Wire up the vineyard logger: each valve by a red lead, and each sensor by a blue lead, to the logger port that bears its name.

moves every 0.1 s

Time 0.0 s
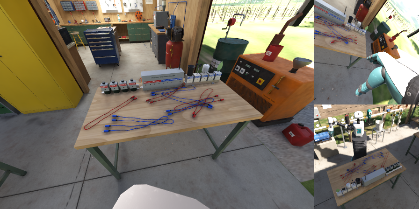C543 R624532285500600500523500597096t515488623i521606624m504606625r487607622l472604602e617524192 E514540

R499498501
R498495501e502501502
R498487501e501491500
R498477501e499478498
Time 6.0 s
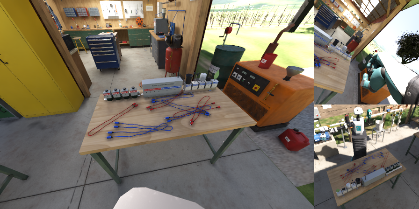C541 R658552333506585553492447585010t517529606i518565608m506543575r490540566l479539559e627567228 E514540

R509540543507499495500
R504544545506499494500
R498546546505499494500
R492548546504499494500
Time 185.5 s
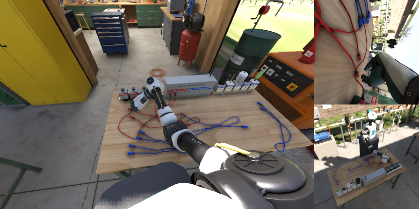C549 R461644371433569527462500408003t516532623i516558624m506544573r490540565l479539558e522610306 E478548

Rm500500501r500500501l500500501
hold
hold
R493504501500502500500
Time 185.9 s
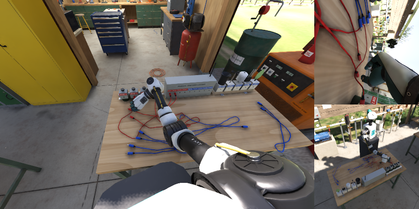C549 R461644371433569527462500408010t515529624i516564625m506544575r490540566l479539560e522610306 E478548

R487510503500504500500
R482514505500506500500
R484515505500506499500
R488514503
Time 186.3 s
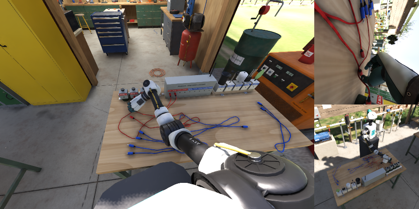C549 R455650373436570532456500410010t515529624i516564625m506544575r490540566l479539560e518608306 E478548

R493513501501502500500
R497510500
R499508499
hold
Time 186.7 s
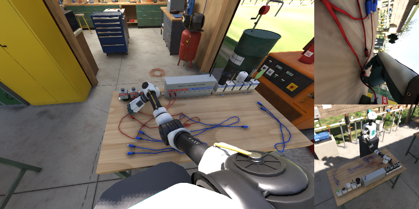C549 R453654374436569533455500411010t514529624i516564625m506544575r490540566l479539560e517608307 E478548

hold
Rt501501500
Rt501506500i500496500
hold
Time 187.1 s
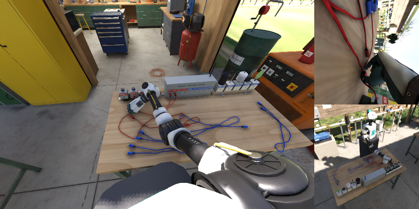C549 R453654374436569533455500411007t514531624i515563625m506544575r490540566l479539560e517608307 E478548

Rt501501500i500496500
Ri501495500
Ri501495500
Ri501494500
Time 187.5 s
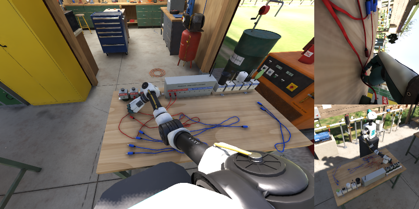C549 R453654374436569533455500411005t515531624i516560626m506544575r490540566l479539560e517608307 E478548

Ri501493500
Rt500499500i501492499
Rt500501500
Rt501508498i502490496m500500499r500500499l500500499
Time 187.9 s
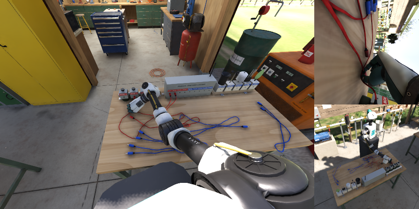C549 R453654374435569533455500411005t515530624i516557627m506544575r490540566l479539560e517608307 E478548

Rt502515496i503484494m500500497r500500497l500500497
Rt502519494i504481492l501500497
Rm500500497r500500497
Rm500500497r500500497l501501497
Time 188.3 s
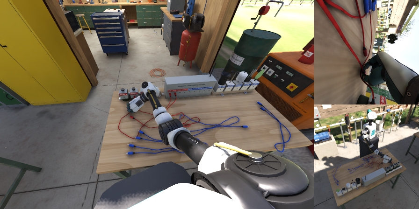C549 R453652374435568533455500411000t512534624i524554626m506544571r490540563l479539557e517607307 E478548

Rt503516495m501500497
R504506499i495484493m501500497r500500497
R505503500m500500497r500501497l500500498
R504498500
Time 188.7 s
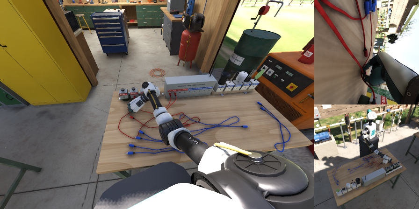C549 R454653374435569533455500411000t510534624i520554626m506544567r490541559l479540554e517607307 E478548

R501486498i499483493m500500497r500501497l500500498
R499472495t506514496i499484494m500500497l500501498
R500464487t506509498i497489496r500501498
R501465477t506507499i496491497m500501498
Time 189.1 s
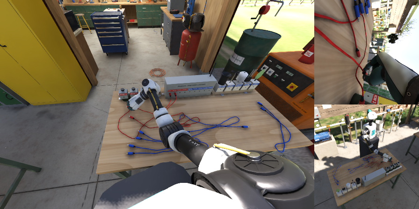C549 R454643371436569533455500411002t511533624i517555626m506544564r490542557l478541552e518610304 E478548

R502474475t505509498i500489496r500502499
R501485484t503511497i501487495
Rt502514496i502486495
Rt502510498i502491497
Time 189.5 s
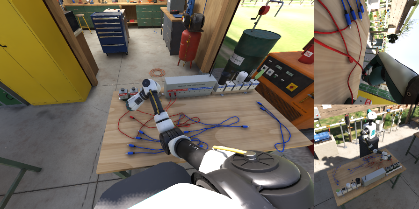C549 R455638366436569533455500411003t514532625i516555626m506545563r490543556l478541552e518614300 E478548

hold
Rt501509498
Rm500500501
B497507500
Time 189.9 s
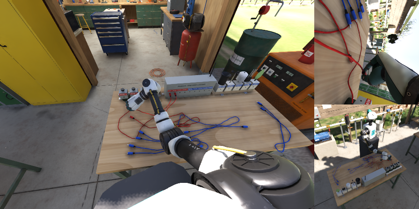C549 R455638366436569533455500411003t514532625i517555626m506545564r490543556l478541552e518614300 E478548

B492519500
B488531500
B486536500
B487533500
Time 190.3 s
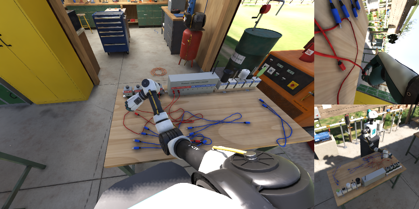C549 R454638365436569533455500411003t514532625i517555626m506545564r490543556l478541552e519614300 E478548

B491522500
hold
hold
hold
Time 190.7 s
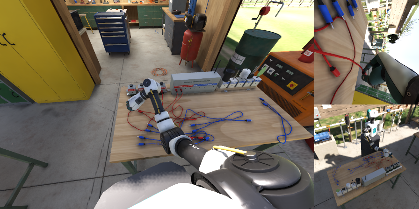C549 R456639367436569533455500411003t513532625i517555626m506545564r490543556l478541552e519614300 E478548

hold
hold
hold
hold
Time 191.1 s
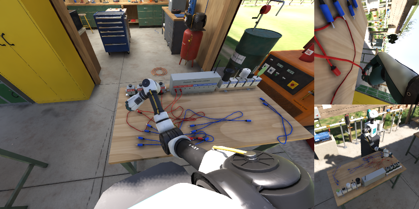C549 R454638366436569533455500411003t513532625i517555626m506545564r490543556l478541552e518614299 E478548

hold
hold
hold
hold
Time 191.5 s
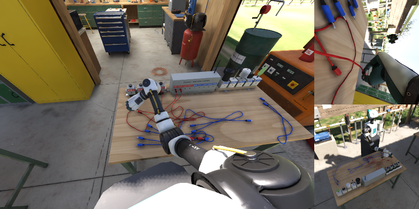C549 R455639366436569533455500411003t513532625i517555626m506545564r490543556l478541552e518614300 E478548

R501498500
R510496508
R523494519
R539491529
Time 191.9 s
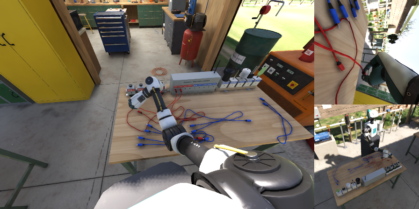C549 R460637371436569533455500411003t513532625i517555626m506545564r490543556l478541552e521613303 E478548

R552491534
R561490534
R565491532t500510497r500500501
R567492527
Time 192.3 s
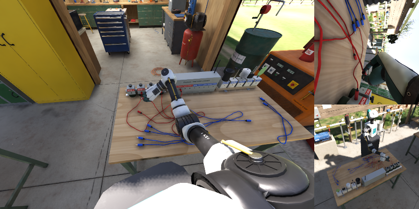C549 R480635383436569533455500411003t513532625i517555626m506545564r490543556l478541552e535605313 E478548

R569494523
R571495519
R572496515
R572496511500501499500
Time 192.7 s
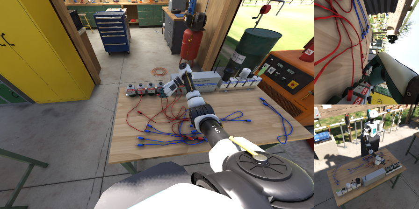C549 R510633392436569533455500411003t512532624i517556626m506545564r490543557l478541552e550596320 E478548

R572497508501503499500
R573498505502506499500t502510497i501489496
R573499502502509499500t502509498i501490497
R572500499502512499500
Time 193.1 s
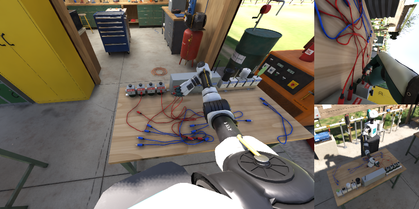C549 R538633395439569539447502415003t513532625i517556626m506545564r490543557l478541552e563589321 E478548

R571500496502514499500
R570502493503517498500
R567502492504519498500
R561503490504522497500
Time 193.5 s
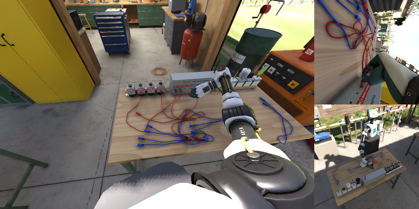C549 R566635395452568555429506430003t513532625i517555627m506545564r490543557l478541552e581589313 E478548

R554503490504525497500
R540503491504526496500t501510497i501489496
R526504495504527496500r500500499
R508504502504528496500t502512496i502488495m500500499
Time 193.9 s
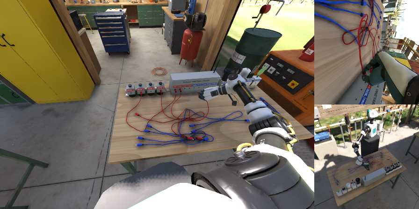C549 R581637394477567570410513458003t513531625i516555626m506545564r490543557l478541552e601586296 E478548

R493506508504528496500t502514496i502487495
R480505515503525496500t502516495i503485494
R472505521503522496500t502517495i503484494l500501499
R470503527503518497500t502519494i503482493
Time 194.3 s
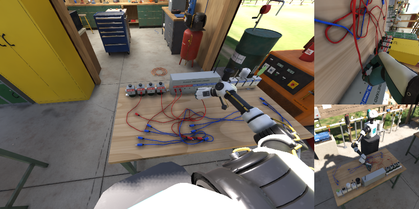C549 R575639400504565576402519489002t512532624i518555626m506545563r490543556l478542551e604589289 E478548

R470502530502514498500
R475501529501509498500t504518494
R480501525
R488500516t504515495i503484494
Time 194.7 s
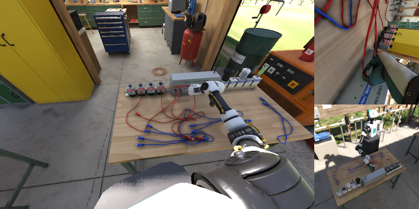C549 R567640410513564575402521499002t512533624i516555626m506545563r490543556l478542551e589602295 E478548

R495499506t504514496i503486495r499500499
Rt503509498i502491497
hold
Rr500500501l501499501
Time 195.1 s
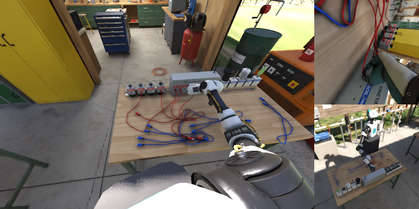C549 R567641411513564576402521499003t513532624i517555626m506545563r489543556l478542551e586603297 E478548

hold
hold
R499498498
hold
R499497498
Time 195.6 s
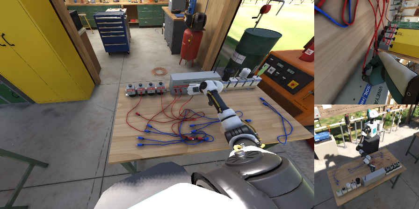C549 R567641411513564576402521499003t513532624i517555626m506545563r490543557l478541551e586603297 E478548

hold
hold
R499498499
R499498500501498501500
R499499501503494501500
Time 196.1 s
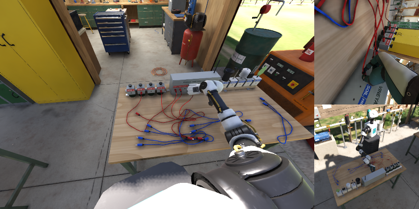C549 R566640411513564576402521499003t513532624i517555626m506545563r490543557l478541552e586603297 E478548

R500499501504493500500
hold
R499498499501498500500
hold
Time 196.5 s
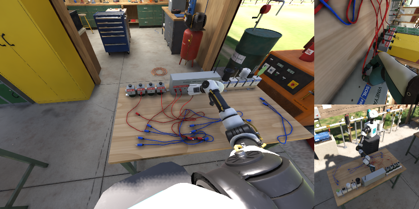C549 R566641411507561579402521493003t513532624i517555626m506545563r490543557l478541552e587602298 E478548

hold
R499498499499500500500
R499498500498500500500
R498498502498500500500
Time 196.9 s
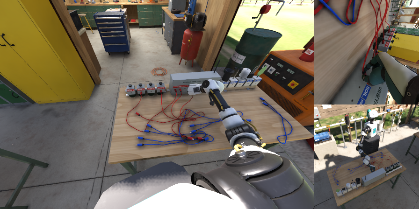C549 R566641412507562578402520493003t513532624i517555626m506545563r490543557l478541552e586602298 E478548

R498498503
R499498503
R500498503
Rt503510498i500491497m500500501
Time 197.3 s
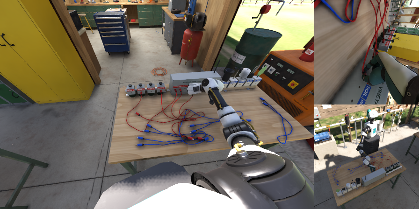C549 R566641413507563577402520492003t513532624i517555626m506545563r490543557l478541552e584602300 E478548

hold
Rt503512497i501489496
Rt502513496i502487496m500500499
R499498500t502515495i502486495r500500499
